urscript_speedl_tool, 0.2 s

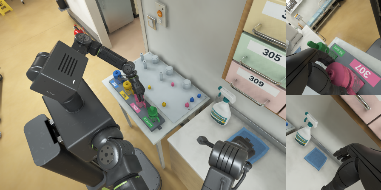R 204 620 185, 0 100 0, 80 0 60, 81, tips 13 -10 103, 18 89 104, 3 90 105, -11 90 102, -24 88 86. L -161 907 645, 0 100 2, -44 -2 90, 50, tips 13 -8 105, 20 -71 105, 5 -71 105, -8 -33 49, -18 -33 44. Base. Camera 1009, -12 80 58, 99 15 0

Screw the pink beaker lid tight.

speedl(in_tool([0.003, 0.003, 0.000, 0.00, 0.00, 0.00]), a=5) # right
rq_move(0) # right
set_thumb([0.000, 0.000, 0.000]) # right
set_index([0.000, 0.000, 0.000]) # right
set_middle([0.000, 0.000, 0.000]) # right
set_ring([0.000, 0.000, 0.000]) # right
set_little([0.000, 0.000, 0.000]) # right
speedl(in_tool([-0.003, 0.003, 0.002, 0.01, 0.00, 2.04]), a=5) # left
rq_move(142) # left
set_thumb([0.000, 0.000, 0.000]) # left
set_index([0.000, 0.000, 0.000]) # left
set_middle([0.000, 0.000, 0.000]) # left
set_ring([-0.005, -0.005, -0.003]) # left
set_little([0.000, 0.000, 0.000]) # left
set_base([0.000, 0.000, 0.00])
